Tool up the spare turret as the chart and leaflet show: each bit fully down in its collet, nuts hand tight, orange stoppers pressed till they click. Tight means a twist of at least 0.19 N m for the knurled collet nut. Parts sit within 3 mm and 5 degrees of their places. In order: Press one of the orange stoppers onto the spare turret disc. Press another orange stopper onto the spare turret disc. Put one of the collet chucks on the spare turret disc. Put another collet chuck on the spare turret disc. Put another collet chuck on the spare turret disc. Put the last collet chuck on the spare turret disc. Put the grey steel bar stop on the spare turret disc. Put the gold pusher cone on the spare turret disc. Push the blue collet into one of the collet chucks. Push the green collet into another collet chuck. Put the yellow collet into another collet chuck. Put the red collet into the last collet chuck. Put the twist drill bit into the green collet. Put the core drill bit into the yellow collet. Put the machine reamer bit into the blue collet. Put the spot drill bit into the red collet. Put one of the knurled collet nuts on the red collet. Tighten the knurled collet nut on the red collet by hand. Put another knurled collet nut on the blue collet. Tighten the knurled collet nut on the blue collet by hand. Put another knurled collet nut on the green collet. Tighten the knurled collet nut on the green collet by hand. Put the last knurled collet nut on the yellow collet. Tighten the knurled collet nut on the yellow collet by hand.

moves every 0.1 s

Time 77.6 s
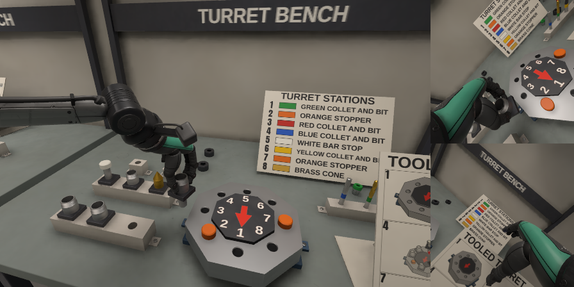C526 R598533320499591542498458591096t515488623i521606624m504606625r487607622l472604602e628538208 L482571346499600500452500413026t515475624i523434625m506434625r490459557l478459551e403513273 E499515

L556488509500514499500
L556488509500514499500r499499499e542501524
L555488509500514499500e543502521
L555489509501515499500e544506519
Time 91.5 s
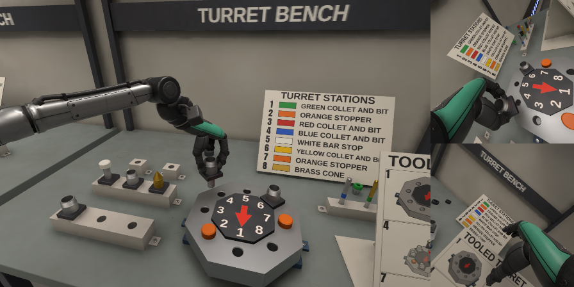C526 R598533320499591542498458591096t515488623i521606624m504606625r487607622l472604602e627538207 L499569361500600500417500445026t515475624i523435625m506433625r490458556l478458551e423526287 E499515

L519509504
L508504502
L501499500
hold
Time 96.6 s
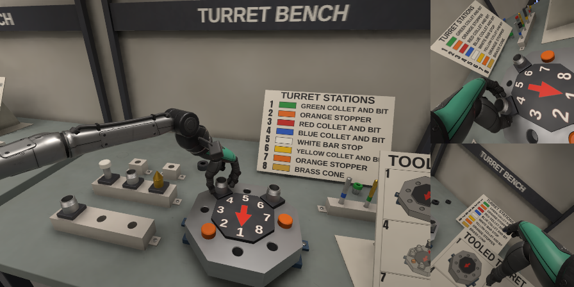C526 R598533320499591542498458591096t515488623i521606624m504606625r487607622l472604602e627538208 L506586363498600500418499443045t515483624i524424625m506424625r490459559l478460554e427532290 E499515

Lr500501505l500501502
Lr500501505l500500502
L500497500r500500502
L500486500r500500502
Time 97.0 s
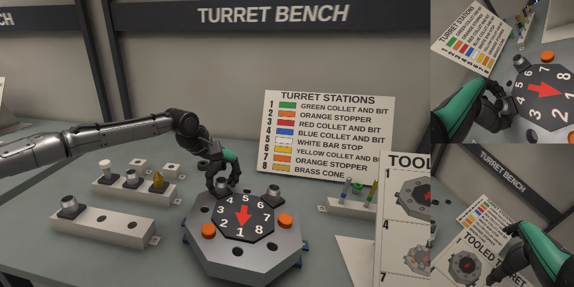C526 R598533320499591542498458591096t515488623i521606624m504606625r487607622l472604602e627538208 L506585362498600500418499442046t515484624i524423625m506423625r490460565l478460557e427532290 E499515

L497474500l501500502
L484467498500499500500
L470468496500497500500
L461472495500490500500l500501501e469480485
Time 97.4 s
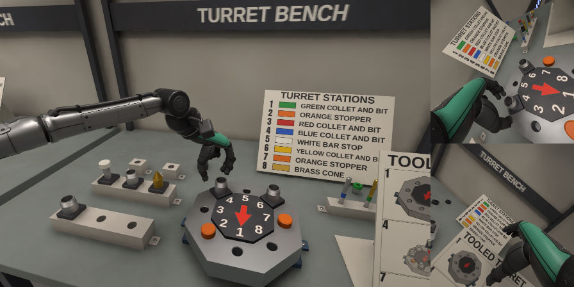C526 R598533320499591542498458591096t515488623i521606624m504606625r487607622l472604602e627538208 L502575362498600501419499442046t515484624i524423625m506423625r490460566l479460559e422527287 E499515

L458477494500484500500
L455478493500482500500
L451479492499482500500
L447481493499483500500
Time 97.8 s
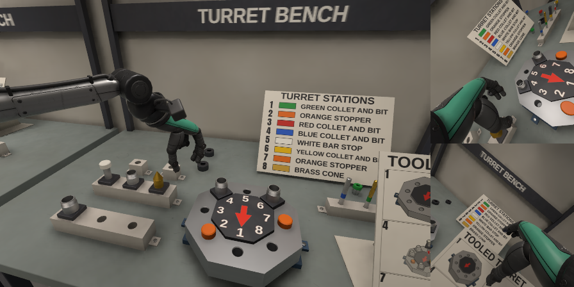C526 R598533320499591542498458591096t515488623i521606624m504606625r487607622l472604602e627538208 L481564359499600501436500423046t515484624i524423625m506423625r490460566l479461560e407521279 E499515

L445485493500484500500e468493474
L444491492500485500500e469496473
L444495492499485500500e472498473
L444501492499484500500
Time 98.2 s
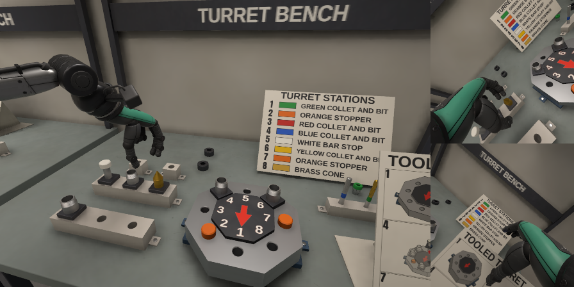C526 R598532320499591542498458591096t515488623i521606624m504606625r487607622l472604602e627538208 L458560356500600500455500411046t515484624i524423625m506423625r490460566l479461560e394519268 E499515

L444506492500484501500
L445512492500484501500
L446517493499484500500
L449521493499483500500e483509476
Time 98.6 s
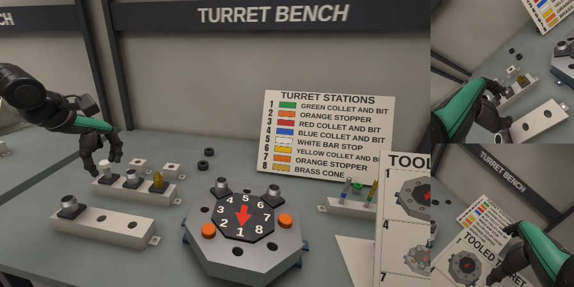C526 R598532320499591542498458591096t515488623i521606624m504606625r487607622l472604602e627538208 L435564353500600500477500403046t515484624i524423625m506423625r490460566l479461560e384523257 E499515

L452521493500483500500
L456522494500485500500
L460523495500488500500
L470523496500492501500
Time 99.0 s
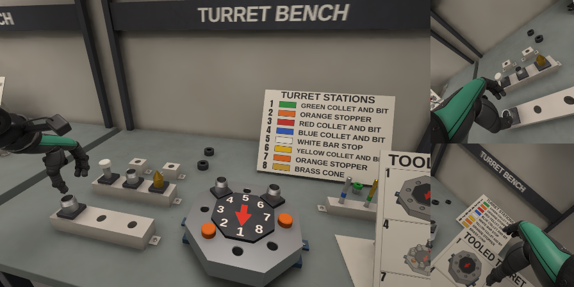C526 R598532320499591542498458591096t515488623i521606624m504606625r487607622l472604602e627538208 L416573351501600500499500400046t515484624i524423625m506423625r490460566l479461560e379528248 E499515

L481520497500496501500
L491512498
hold
hold
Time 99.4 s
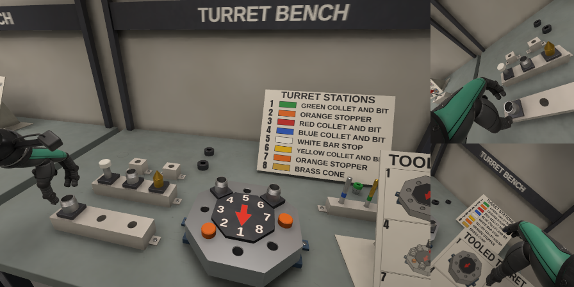C526 R598532320499591542498458591096t515488623i521606624m504606625r487607622l472604602e627538208 L410579350500600500502500400046t515484624i524423625m506423625r490460566l479461560e377530246 E499515

hold
hold
L500509501
L499518502501500500500
L499520502
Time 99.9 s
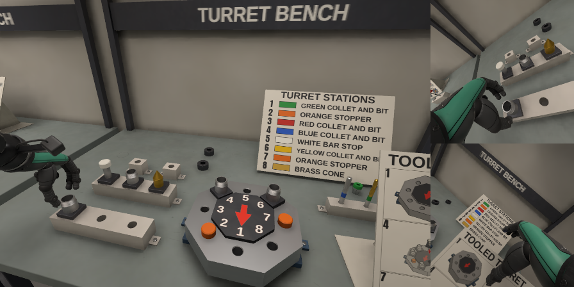C526 R598532320499591542498458591096t515488623i521606624m504606625r487607622l472604602e627538208 L410583350500600501502501400046t515484624i524423625m506423625r490460566l479461560e377531247 E499515

L499517501
L500515500
L500514499e500500500
L500508499
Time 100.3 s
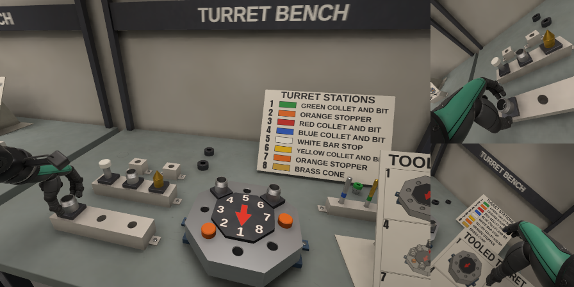C526 R598532320499591542498458591096t515488623i521606624m504606625r487607622l472604602e627538208 L410589351500600501502501400046t515484624i524423625m506423625r490460566l479461560e378532247 E499515

L500502500
hold
hold
Lt500497500i500502500m500502500
Lt500495500i500504500m500505500
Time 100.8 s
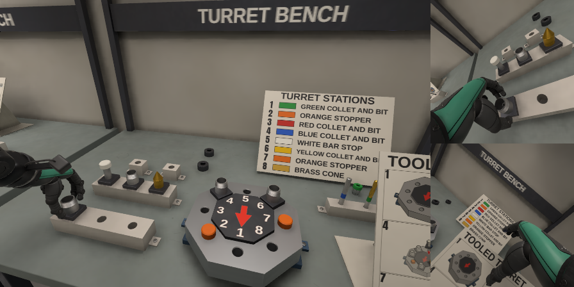C526 R598533320499591542498458591096t515488623i521606624m504606625r487607622l472604602e627538208 L410591351500600501502501400046t515484624i524423625m506423625r490460566l479461560e378532247 E499515

hold
Lt500496500i500504500m500505500
Lt500496500i500504500m500505500
Lt500496500i500504500m500505500
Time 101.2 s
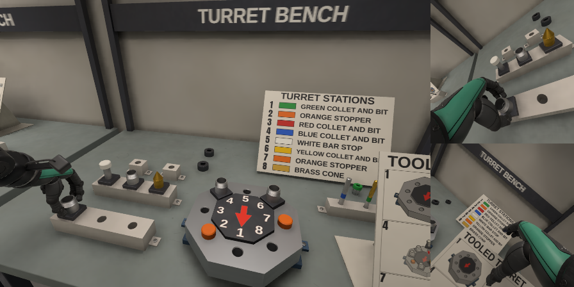C526 R598533320499591542498458591096t515488623i521606624m504606625r487607622l472604602e627538208 L410591351500600501502501400035t515478624i524428625m506429625r490460566l479461560e378532247 E499515

Lt500496500i500504500m500505500
Lt500496500i500504500m500505500
Lt500501500i500504500m501502500
Lt500499500i500499500
Lt501489498i499503499m500504498r500500498l500500499
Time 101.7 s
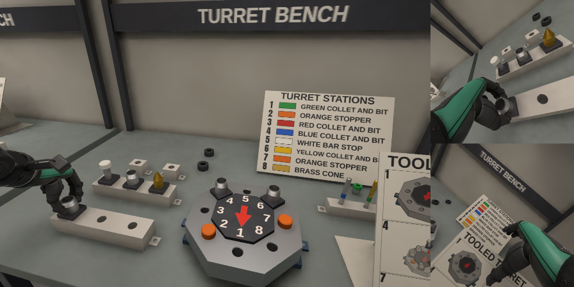C526 R598533320499591542498458591096t515488623i521606624m504606625r487607622l472604602e627538208 L410591351500600501502501400030t515477625i524432625m507433626r490460566l479461560e378532247 E499515

Lt502479495i499507498m499508497r500500497l501500497
L500498499t502475492i499511497m499511495
L500489500r500500497l501499497
L500479501t502477492i498512497m500513495r500500497l501499497
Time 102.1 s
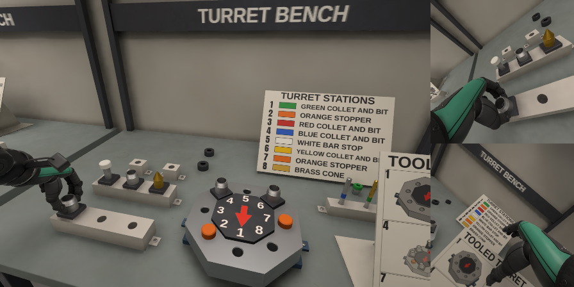C526 R598533320499591542498458591096t515488623i521606624m504606625r487607622l472604602e628538208 L410590351500600501502501400026t515473624i524432625m506434625r490460563l479461557e378532247 E499515

L501470501t502477493
L503466500r500500497l500500498
L514464499l500500498
L529465499e507485508
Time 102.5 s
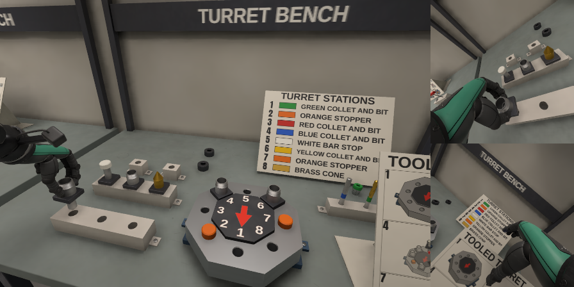C526 R598533320499591542498458591096t515488623i521606624m504606625r487607622l472604602e628538208 L412577351500600501502501400026t515474624i524433625m506434625r490460560l479460554e378530247 E499515

L544473499r500499497l500499498
L552481499
L557488499
L558493498e520485526
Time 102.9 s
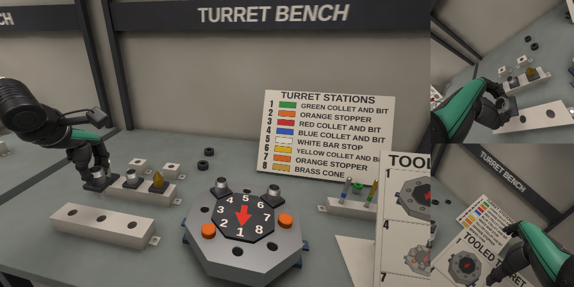C526 R598532320499591542498458591096t515488623i521606624m504606625r487607622l472604602e627538208 L432569350500600501502501400026t515474624i524433625m506434625r490459557l479459552e383523255 E499515

L558496498r499499499l500499499e524484528
L558497498499500500500e526486528
L558498498e528488528
L558499498r500498499e531488527
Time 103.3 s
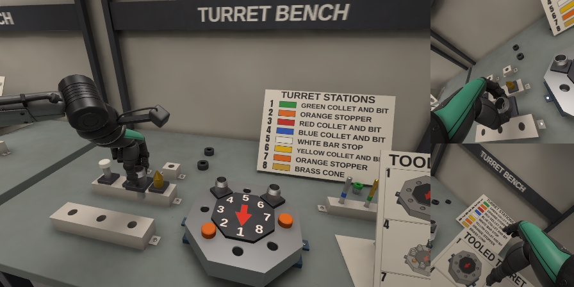C526 R598532320499591542498458591096t515488623i521606624m504606625r487607622l472604602e627538208 L460568349500600500502500400026t515474624i524433625m506434625r490458556l478458551e394518266 E499515

L558498499e534488526
L558500498e539491527
L556501498e539493524
L553503498e539497522
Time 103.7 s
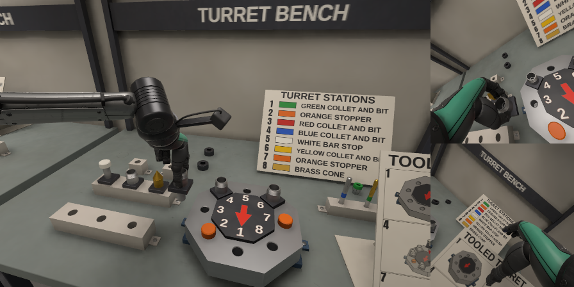C526 R598532320499591542498458591096t515488623i521606624m504606625r487607622l472604602e627538208 L481569349500600500502500400026t515474624i524433625m506434625r490457556l478458551e409513277 E499515

L543505499e532498516
L530507499500499499500
L514504499
hold
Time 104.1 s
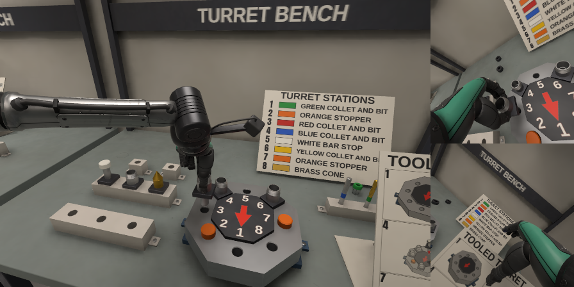C526 R598533320499591542498458591096t515488623i521606624m504606625r487607622l472604602e627538208 L495572348500600499503499400026t515474624i524433625m506434625r490457556l478458551e419514282 E499515

L499498499
hold
hold
hold
L500499500
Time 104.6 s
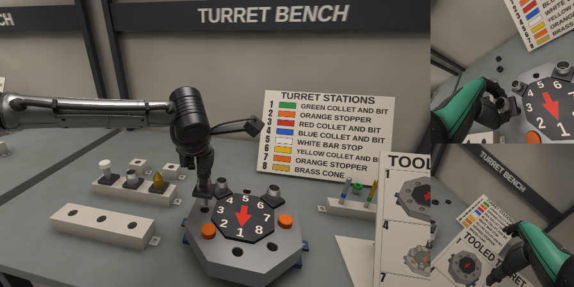C526 R598533320499591542498458591096t515488623i521606624m504606625r487607622l472604602e627538208 L495572348500600500503500400026t515474624i524433625m506434625r490457556l478458551e419514282 E499515

L499502499501501499500
L499504499501502498500
L499504498500502498500
L500504498500501498500
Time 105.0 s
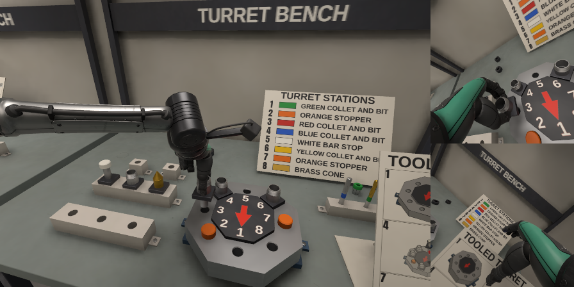C526 R598533320499591542498458591096t515488623i521606624m504606625r487607622l472604602e627538208 L494574348502600500501500400026t515474624i524433625m506434625r490457556l478458551e418515282 E499515

L500504498500501498500
L500504499
L500504500
L500504500
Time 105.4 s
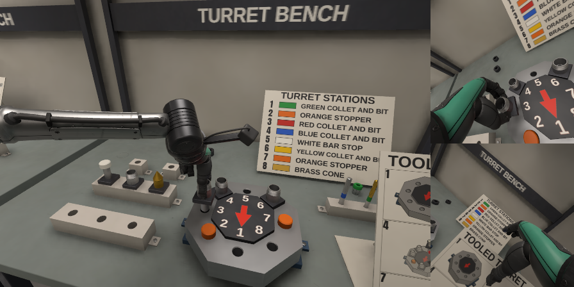C526 R598533320499591542498458591096t515488623i521606624m504606625r487607622l472604602e627538208 L495577348504600500500500400026t515474624i524433625m506434625r490457556l478458551e417516282 E499515

L500504500
L500504499
L500505499
L499505499
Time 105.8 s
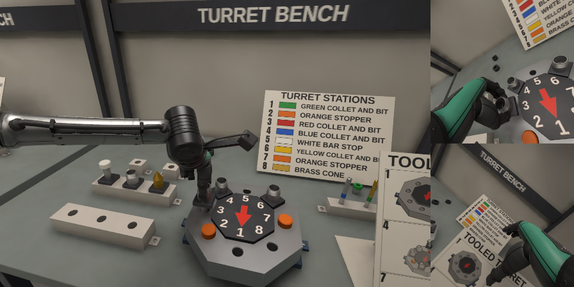C526 R598533320499591542498458591096t515488623i521606624m504606625r487607622l472604602e627538208 L495579348504600500500500400026t515474624i524433625m506434625r490457556l478458551e417518283 E499515

L500504499
L500503500t501477493m500512496
L500504500
L500504499
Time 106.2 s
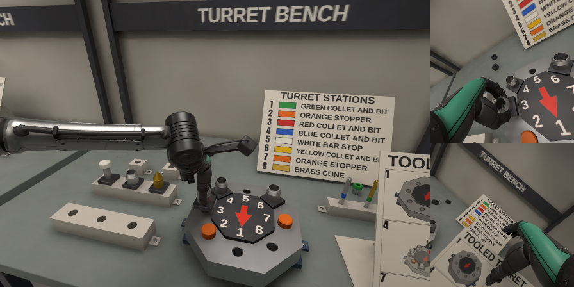C526 R598533320499591542498458591096t515488623i521606624m504606625r487607622l472604602e627538208 L494582348504600500500500400026t515474624i524433625m506434625r490457556l478458551e417519283 E499515

L500504499
L500504499
L500504499
L500504499e502500501
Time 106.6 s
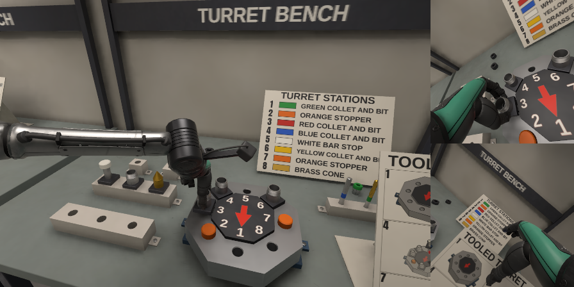C526 R598533320499591542498458591096t515488623i521606624m504606625r487607622l472604602e627538208 L494584348504600500500500400026t515474624i524433625m506434626r490457556l478458551e417520283 E499515

L500504500e503499501
L500503500
L500501499
hold
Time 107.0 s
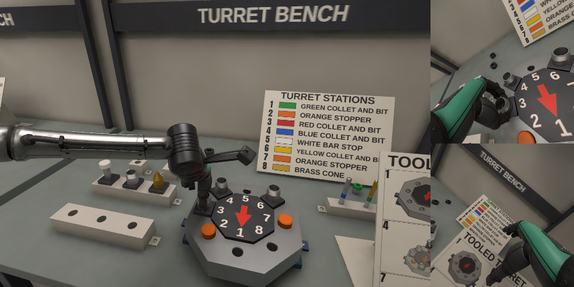C526 R598533320499591542498458591096t515488623i521606624m504606625r487607622l472604602e627538208 L495586348504600500500500400026t515474624i524433625m506434625r490457556l478458551e417520284 E499515

hold
L500501500t501478493i499510497m499511496
Lt501490498i499505499m500505498
Lt500501500i500499500m500499500
hold
Lt500501500i500498500m500498500
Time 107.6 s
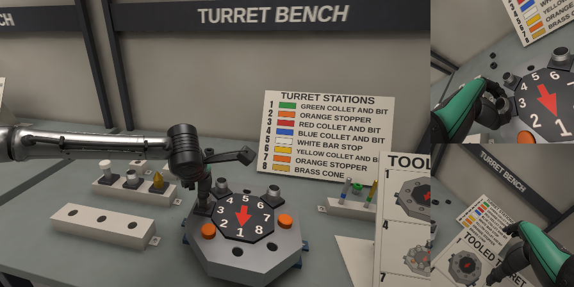C526 R598533320499591542498458591096t515488623i521606624m504606625r487607622l472604602e627538208 L495586348504600500500500400029t515476625i524432625m506433626r490457556l478458551e417520284 E499515

Lt500502500i500498500m500498500
Lt500503500i500496500m500496500
Lt500509500i500491500m500490500r500502504l500502504
Lt500507500i500493500m500492500r500501503l500501503
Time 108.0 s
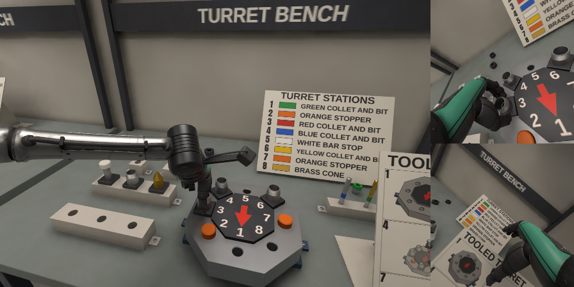C526 R598533320499591542498458591096t515488623i521606624m504606625r487607622l472604602e627538208 L495586348504600500500500400041t514482625i524425625m506426626r490458558l478460553e417520284 E499515

Lr500502507l501502506
Lt500501500r500500504
Lr500500504l500500503
Lr500500502l500500502
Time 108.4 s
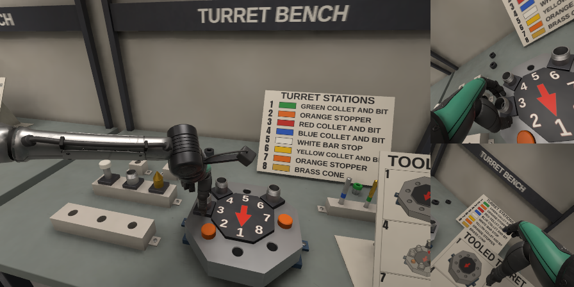C526 R598533320499591542498458591096t515488623i521606624m504606625r487607622l472604602e627538208 L495586348504600500500500400047t514484625i524423625m506423626r490459563l478460557e417520284 E499515

L500490500r500500502l500500502
L499477500
L487472503r500501501
L471477506500501500500r500501501e479493487
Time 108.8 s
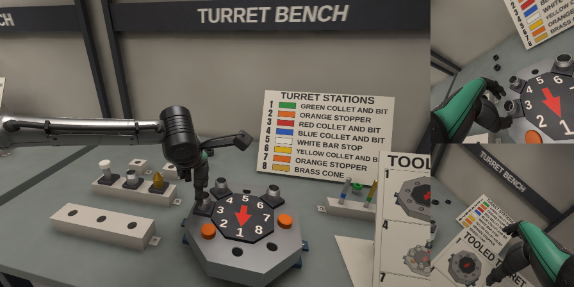C526 R598533320499591542498458591096t515488623i521606624m504606625r487607622l472604602e627538208 L493579349504600500500500400047t514484625i524423625m506423626r490459565l478461559e415518282 E499515

L456485510500506501500e469497482
L448493512500512501500
L444497513500514501500r500500501
L444499513500513501500
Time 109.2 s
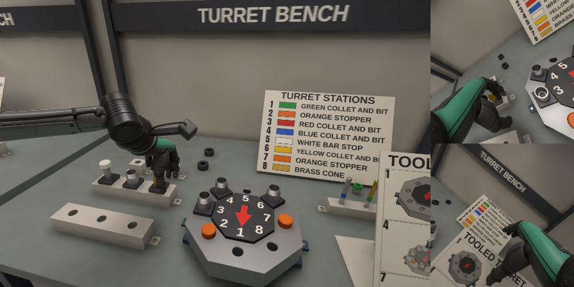C526 R598533320499591542498458591096t515488623i521606624m504606625r487607622l472604602e627538208 L473575353503600500487500401047t514484625i524423625m506423626r490460566l478461559e401519274 E499515

L444499514500512501500e472510480
L445500515500512501500
L446500518500513501500
L448500523500513501500
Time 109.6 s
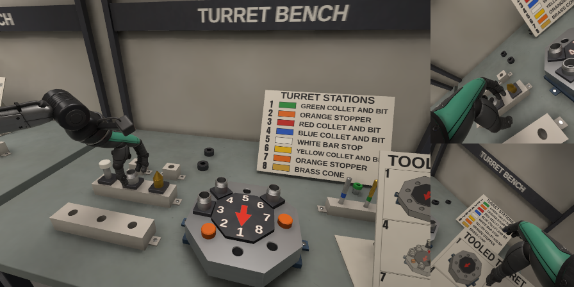C526 R598532320499591542498458591096t515488623i521606624m504606625r487607622l472604602e627538208 L447574361501600499467500406047t514484625i524423625m506423626r490460566l478461559e392525267 E499515

L461501533501512501500
L479502543501511501500
L495508539500509501500e529508528
L503515528500506501500e525509522
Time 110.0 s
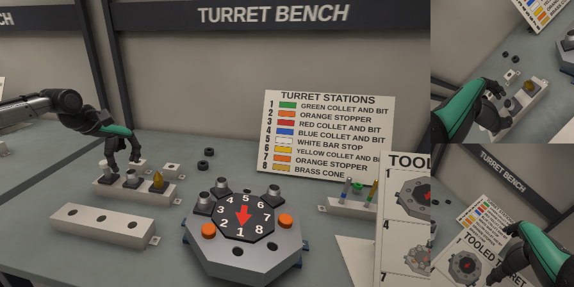C526 R598532320499591542498458591096t515488623i521606624m504606625r487607622l472604602e627538207 L439577376500600499454499411047t514484625i524423625m506423626r490460566l478461559e399529275 E499515

L503514514501503501500e513507511
hold
L500500500
hold
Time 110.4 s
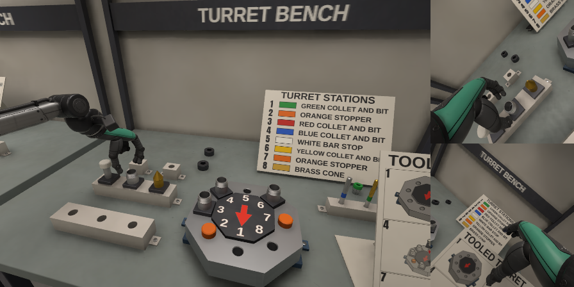C526 R598532320499591542498458591096t515488623i521606624m504606625r487607622l472604602e628538208 L439579379500600500453500412047t514484625i524423625m506423626r490460566l478461559e402531278 E499515

hold
hold
hold
L500508501501501500500
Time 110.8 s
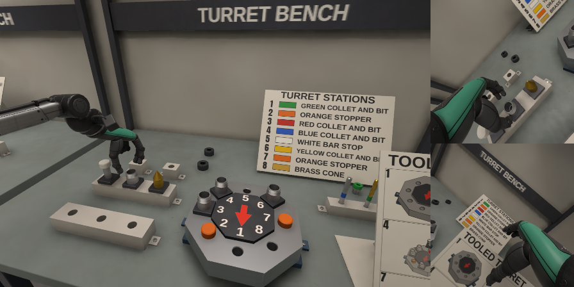C526 R598532320499591542498458591096t515488623i521606624m504606625r487607622l472604602e627538208 L439579379500600500453500412047t514484625i524423625m506423626r490460566l478461559e402531278 E499515

L500517502
L500521502
L501517502
L501515501
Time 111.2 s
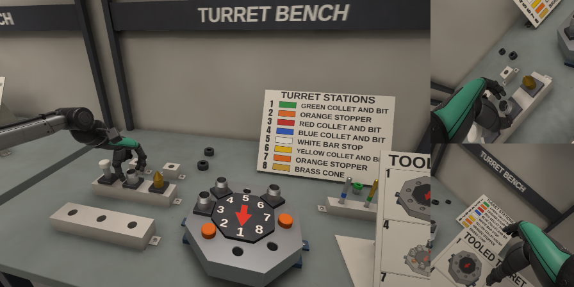C526 R598532320499591542498458591096t515488623i521606624m504606625r487607622l472604602e627538208 L440587380500600501452500412047t514484625i524423625m506423626r490460566l478461559e403534278 E499515

L500513500
L499508499
hold
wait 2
Lt501494500i500505500m500505500
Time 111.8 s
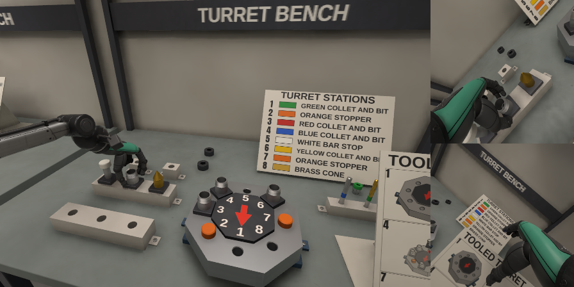C526 R598532320499591542498458591096t515488623i521606624m504606625r487607622l472604602e627538208 L439590380500600501452501412047t514484625i524423625m506423626r490460566l478461559e402536279 E499515

hold
Li500505500m500506500
Lt500495500i500505500m500506500
Lt500496500i500505500m500506500
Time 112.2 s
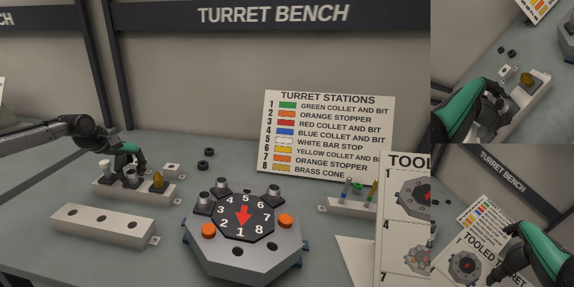C526 R598532320499591542498458591096t515488623i521606624m504606625r487607622l472604602e627538208 L439590380500600501452501412034t515478625i524429625m506429626r490460566l478461559e402536278 E499515

Lt500495500i500505500m500506500
Lt500500499i500505500m500506500
Li500505500m500501499
Lt500494499i499502500m500503499
Lt501483496i499504498m500506497r500500497l501500498
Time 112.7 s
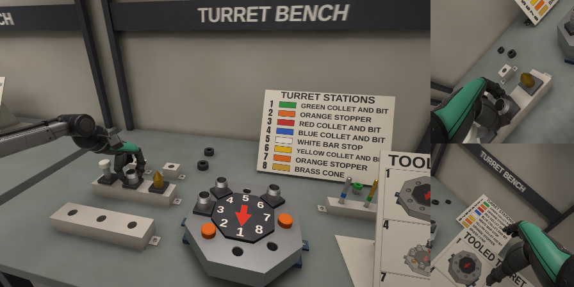C526 R598532320499591542498458591096t515488623i521606624m504606625r487607622l472604602e627538208 L439590380500600501452501412029t515478624i524434626m506434625r490460566l478461559e402536278 E499515

Lt502475494i498508497m500510496
Lt502481495i499507498m500508497r500500497l501500497
L501494501t501482496r500500497
L501484501m500509497r500500497l501500498
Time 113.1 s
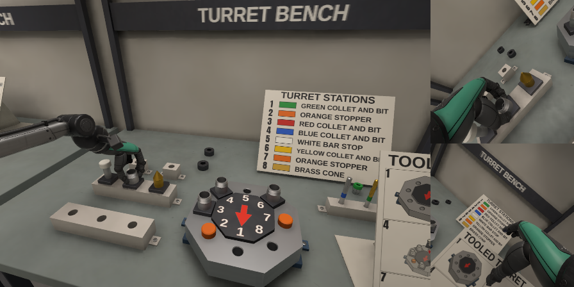C526 R598532320499591542498458591096t515488623i521606624m504606625r487607622l472604602e627538208 L439590380500600501452500412026t515475624i524433625m506434626r490460563l479461556e403536278 E499515

L501475500t501482495i499508497r500500497l500500498e501487500
L500470499t501479494i498510497m500511496r500500497l500500498
L504465496t502477493i498511497m499512495l500500498
L511462491t502476492m499513494r500499497l500499498
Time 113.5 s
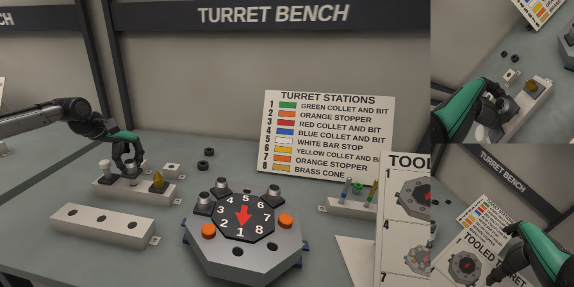C526 R598532320499591542498458591096t515488623i521606624m504606625r487607622l472604602e627538208 L440579380500600501452501412026t515474624i524433625m506434626r490460559l479461554e403531278 E499515

L521464483l500499498
L531471475
L538478469e492483489
L541484466i498512496m500512495r499499499l500499499e493483489
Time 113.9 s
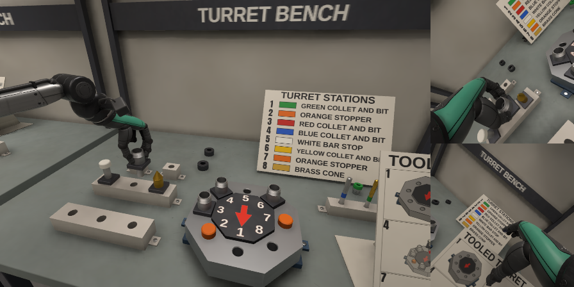C526 R598533320499591542498458591096t515488623i521606624m504606625r487607622l472604602e627538208 L452568370500600501452501412025t515474624i524433625m506434625r490459557l479460552e399524274 E499515

L541488465e495486492
L542492465e499489495
L543492466r500499499e502488497
L543493465e505487499
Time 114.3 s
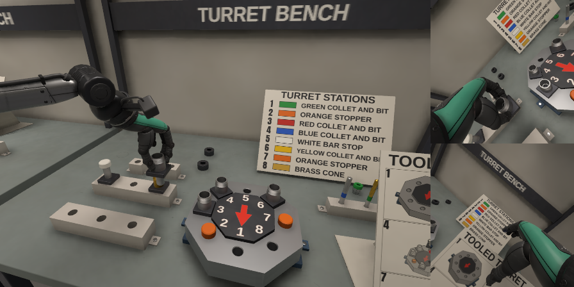C526 R598532320499591542498458591096t515488623i521606624m504606625r487607622l472604602e628538207 L469564356500600501452501412025t515474624i524433625m506434625r490458556l478459551e399519272 E499515

L542493465e507486500
L542493465
L542494465
L543496465
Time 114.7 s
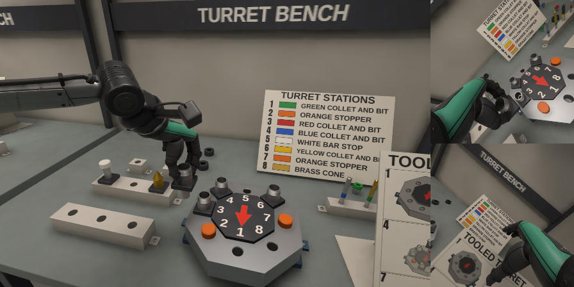C526 R598532320499591542498458591096t515488623i521606624m504606625r487607622l472604602e627538208 L487562341500600501452501412025t515474624i524433625m506434625r490458556l478459551e402513273 E499515

L542497465e519487507
L542500465e522485507
L540506466e524489509
L538513469e523493510
